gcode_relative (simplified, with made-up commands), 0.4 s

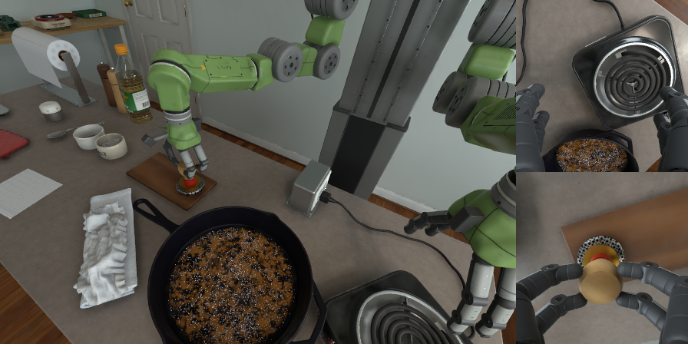R 535 -352 81, 0 0 -100, -26 -97 0, 34, tips 18 -26 130, 18 23 131, -18 23 130, -18 -25 130. L 569 214 190, 0 0 -100, 89 46 0, 126, tips 18 74 147, 18 -74 147, -18 -74 147, -18 74 147. Base. Camera 871 50 523, -66 -36 -67, -52 85 6

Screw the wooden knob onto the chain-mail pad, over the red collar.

T1 G91 G1 X-0.1 Y0.2 Z-3.2 A-0.5 B-0.3 C-50.2 S18.9
T1 M100 (thumb) -0.1 3.4 -2.4
T1 M100 (index) 0.0 -6.8 -4.3
T1 M100 (middle) 0.0 -6.0 -3.6
T1 M100 (ring) 0.0 5.9 -3.4
T2 G91 G1 X-0.4 Y0.5 Z0.1
